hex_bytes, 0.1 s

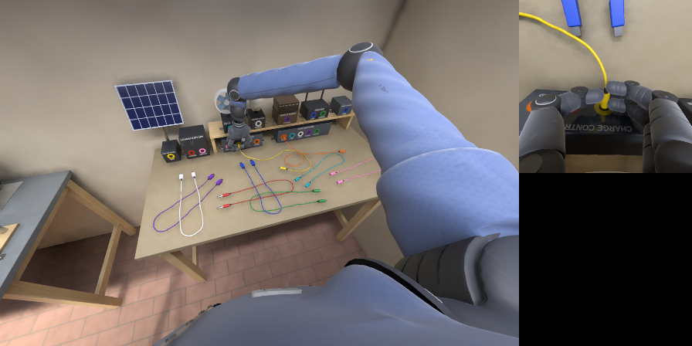R -117 666 762, -8 99 14, -96 -4 -29, 3, tips 0 -14 159, 15 10 159, -15 14 161. Base. Head -15 49. Camera 1561, 0 76 65, 100 0 0

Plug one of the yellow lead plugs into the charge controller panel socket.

7DB7FD806800800800FF48008197E78007ED7F38007ED7ED800800800800800
